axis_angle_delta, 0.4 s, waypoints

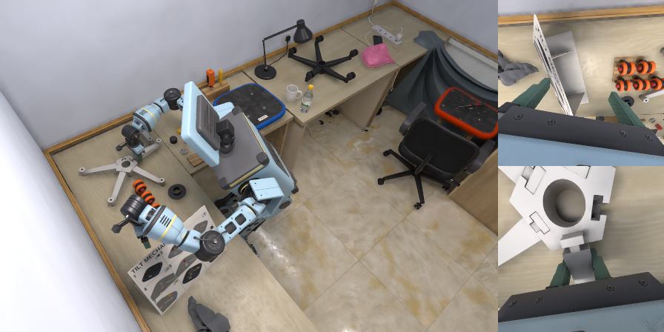R 527 -397 789, 0 0 -100, 42 -91 0, 34. L 571 239 1081, 0 0 -100, 0 -100 0, 110. Base. Camera 483 898 2333, -28 -53 -80, -92 38 7

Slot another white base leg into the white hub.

right position: 0.0 0.0 -0.9; rotation: -0.54 0.84 -0.05 0.1; gripper: 2.4
left position: 0.0 0.0 0.0
